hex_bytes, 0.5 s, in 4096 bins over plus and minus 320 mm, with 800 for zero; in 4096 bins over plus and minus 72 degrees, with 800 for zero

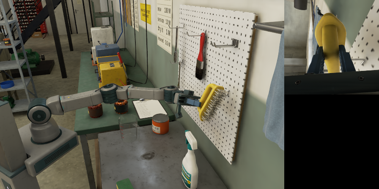R 226 438 819, 45 -19 -87, 87 33 38, 26. Camera 861, -2 42 91, 100 5 0

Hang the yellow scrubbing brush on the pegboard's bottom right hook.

7E98B380F7D986A8AAFFF
